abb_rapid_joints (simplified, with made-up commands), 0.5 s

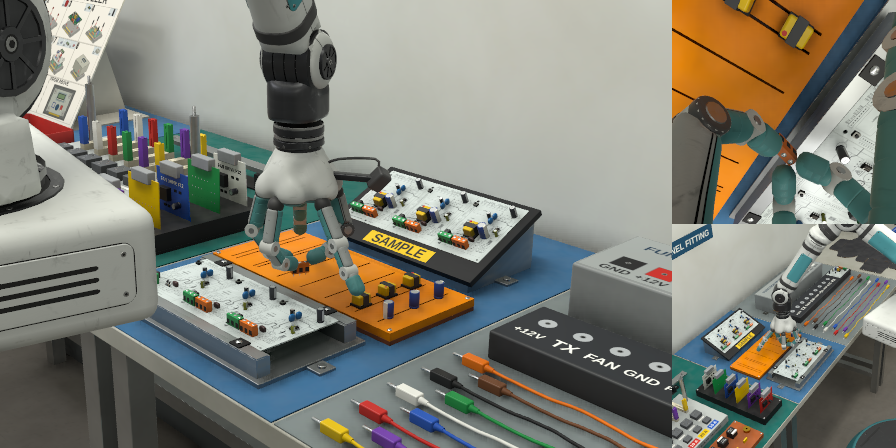R joints -33 44 104 0 32 -135, 495 287 40, 0 0 -100, -98 20 0, 17, tips 0 -16 132, 105 -34 136, 10 14 133, -10 13 132, -106 -35 135. Torso joints 736. Base. Camera -56 -691 488, 50 80 -33, 85 -52 1
MoveAbsJ [-33.4,43.7,104.3,-0.4,31.9,-134.6], v10, fine, tool0;
g_MoveTo 17.3;
Set_thumb [0.0,-16.4,132.3];
Set_index [104.7,-34.1,136.3];
Set_middle [9.9,13.9,132.6];
Set_ring [-9.8,13.4,132.5];
Set_little [-106.3,-34.5,134.6];
Set_torso [735.6];
Set_base [0.0,0.0,0.0];

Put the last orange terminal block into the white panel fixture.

MoveAbsJ [-43.3,39.5,112.4,-0.1,28.1,-85.0], v200, fine, tool0;
g_MoveTo 14.1;
Set_thumb [0.0,-14.9,131.3];
Set_index [108.8,-35.3,132.0];
Set_middle [8.8,12.0,131.5];
Set_ring [-8.7,12.5,131.5];
Set_little [-107.2,-34.6,133.9];
